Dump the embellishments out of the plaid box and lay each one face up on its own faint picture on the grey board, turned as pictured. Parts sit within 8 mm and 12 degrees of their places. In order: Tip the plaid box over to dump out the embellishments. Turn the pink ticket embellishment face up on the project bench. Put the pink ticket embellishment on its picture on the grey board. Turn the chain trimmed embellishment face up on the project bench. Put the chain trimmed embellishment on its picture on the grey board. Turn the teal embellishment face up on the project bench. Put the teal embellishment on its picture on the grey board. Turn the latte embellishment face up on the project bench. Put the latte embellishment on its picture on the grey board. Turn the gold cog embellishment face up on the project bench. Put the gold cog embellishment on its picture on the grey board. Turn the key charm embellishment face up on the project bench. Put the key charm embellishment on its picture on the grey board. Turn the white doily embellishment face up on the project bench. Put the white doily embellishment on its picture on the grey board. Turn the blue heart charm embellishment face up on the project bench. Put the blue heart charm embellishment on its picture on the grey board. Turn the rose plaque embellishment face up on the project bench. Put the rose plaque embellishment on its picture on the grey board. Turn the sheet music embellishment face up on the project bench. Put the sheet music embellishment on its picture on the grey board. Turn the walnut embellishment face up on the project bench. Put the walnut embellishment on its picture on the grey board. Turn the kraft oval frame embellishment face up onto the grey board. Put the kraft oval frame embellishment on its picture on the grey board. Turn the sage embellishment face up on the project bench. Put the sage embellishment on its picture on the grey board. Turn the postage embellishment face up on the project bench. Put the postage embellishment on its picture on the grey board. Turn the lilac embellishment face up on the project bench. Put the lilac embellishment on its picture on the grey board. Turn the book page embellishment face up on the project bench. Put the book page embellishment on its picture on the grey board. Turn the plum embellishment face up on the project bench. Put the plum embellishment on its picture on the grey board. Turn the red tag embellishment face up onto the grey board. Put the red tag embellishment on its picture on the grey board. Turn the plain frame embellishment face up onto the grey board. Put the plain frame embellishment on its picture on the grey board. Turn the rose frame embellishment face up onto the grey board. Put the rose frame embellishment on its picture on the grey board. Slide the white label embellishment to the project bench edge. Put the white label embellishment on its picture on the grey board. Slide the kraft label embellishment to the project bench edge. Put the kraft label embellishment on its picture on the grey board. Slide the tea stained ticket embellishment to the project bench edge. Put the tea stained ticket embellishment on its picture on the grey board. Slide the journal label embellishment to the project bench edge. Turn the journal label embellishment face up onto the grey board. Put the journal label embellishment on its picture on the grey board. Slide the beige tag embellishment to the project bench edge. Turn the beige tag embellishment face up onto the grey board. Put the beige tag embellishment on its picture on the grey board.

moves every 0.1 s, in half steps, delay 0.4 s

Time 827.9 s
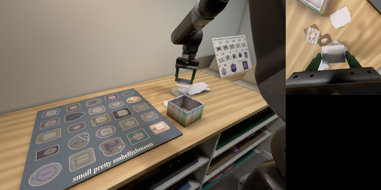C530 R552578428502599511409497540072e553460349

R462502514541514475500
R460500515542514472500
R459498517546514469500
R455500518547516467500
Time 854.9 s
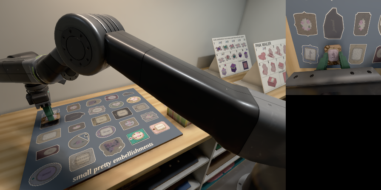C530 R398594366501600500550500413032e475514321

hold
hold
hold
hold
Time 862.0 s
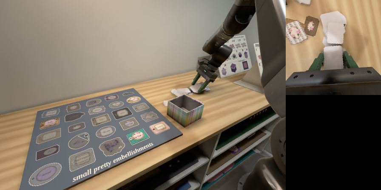C530 R578594440461591509470478593060e581477369

R499492498
R499482496
R499474496
R499474498
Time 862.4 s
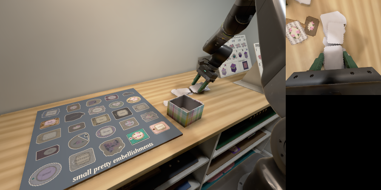C530 R578594440461592509470478593058e581477369

R499480498
hold
R499496498
hold
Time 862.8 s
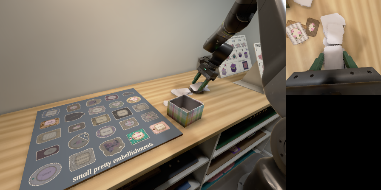C530 R578590439461592509470478593057e580474367

hold
R497480497501500498496
R493460496502500493508
R473444493505498480500
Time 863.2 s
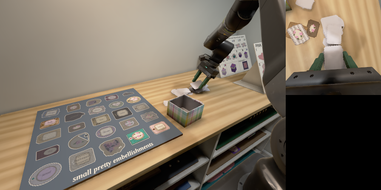C530 R578589440461592509470478593057e580474366

R454440492507496463500
R437456490510494452500
R430480488514492444500
R430494488518490443500
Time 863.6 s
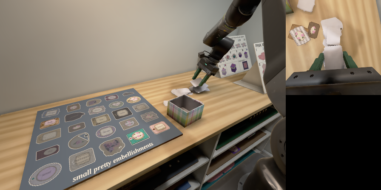C530 R576581439467594510468479592057e576468361

R428498488520488445500
R428498488522488444500
R428498488526488443500
R429498490529486447500
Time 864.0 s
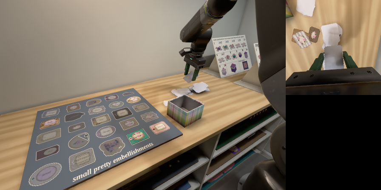C530 R563576437501599517457485589058e562462354

R429498490530484449500
R431498489532484448500
R431502489534484449500
R431518489535482451500
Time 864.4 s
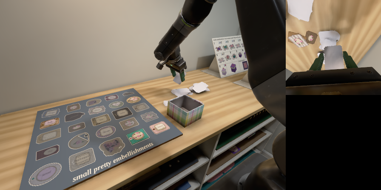C530 R547576435538585536443491582058e544463349

R433536491534482456500
R455560495525488470500
R479574497514494484500
R493558496
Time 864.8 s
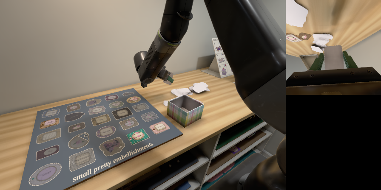C530 R529577432561549562430498571058e523475351

R496532493502498499516
hold
R501502498
hold
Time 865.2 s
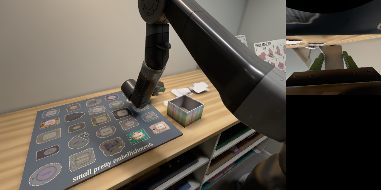C530 R522591431563531571425500566058e511493357

R502498499496502501500
R502490499488502509500
R502482499477500521497
R500486494465500532496
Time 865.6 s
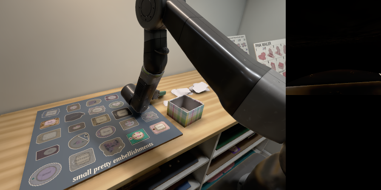C530 R521593430563531572425500566074e511494357

R495494489456500539500
R491502488453500541500
R491506488453500541500
R493508488453498541497
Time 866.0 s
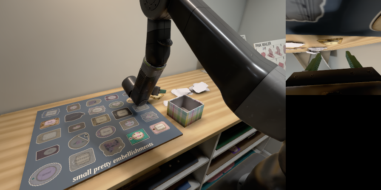C530 R522591430559546566425501566074e514488355

R493508488451498542500
R493508488451498542497
R490510486453498540500
R491508488459498534497
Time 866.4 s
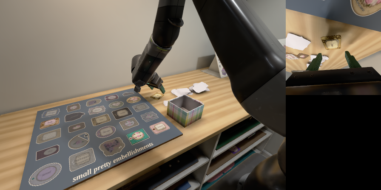C530 R520592428539581543425501566066e523475351

R493506489468498527500
R498504492482498517497
hold
R501498496498500501497
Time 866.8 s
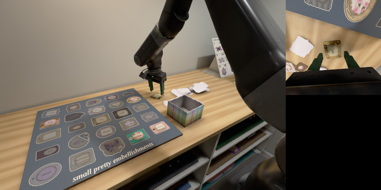C530 R518594426510599511424501565060e531472354

R499498498
R500500500500500500497
hold
R501498498500500500497
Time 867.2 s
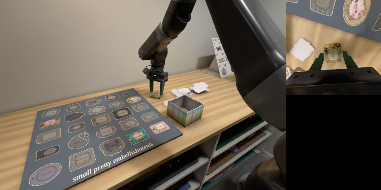C530 R517594425500600500423500564054e534474357

R503498497
hold
hold
hold
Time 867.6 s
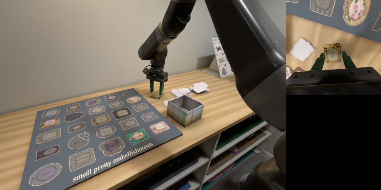C530 R517594425500600500423500564048e534475358

R507506502
R510514508
R508520508
R505520503502498499500
R502514499
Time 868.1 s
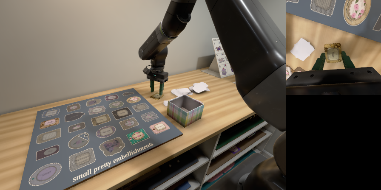C530 R518595425500600499423500564049e535475358

R500508500500500500500
hold
hold
R501498498500500500497
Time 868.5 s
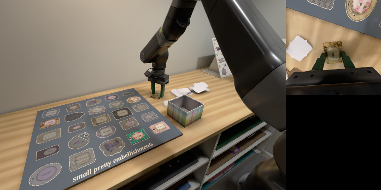C530 R519599427500600500422500563049e535477360

hold
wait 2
R499498498500500500497
hold
R499498498500500500497
